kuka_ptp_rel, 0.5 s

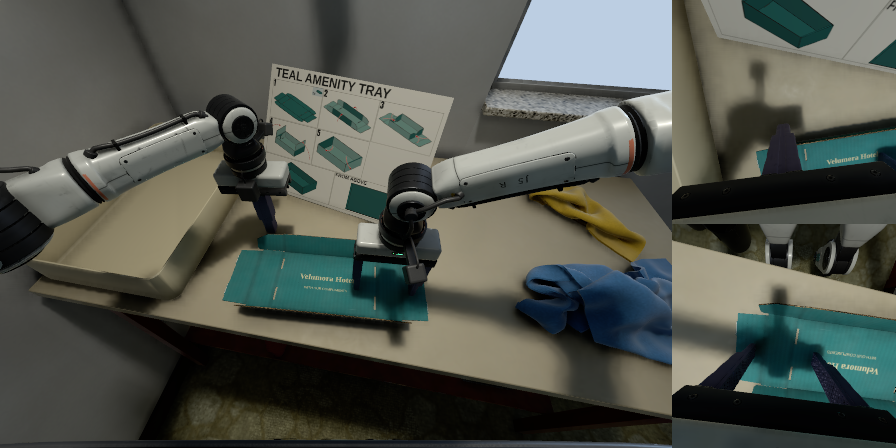R joints 100 24 -122 107 -89 60 -94, 402 -98 14, 0 0 -100, 11 99 0, 100. L joints 73 28 -77 77 76 -89 41, 537 148 40, -1 -5 -100, -10 -99 5, 0. Torso joints 355. Base. Head 0 50. Camera 145 0 519, 64 0 -77, 0 -100 0

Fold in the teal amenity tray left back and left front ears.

R: PTP_REL {A1 -0.02, A2 0.02, A3 0.00, A4 -0.03, A5 0.01, A6 -0.01, A7 -0.06}
R: GRIP(99.7)
L: PTP_REL {A1 -3.50, A2 7.55, A3 2.08, A4 12.59, A5 1.39, A6 1.34, A7 4.29}
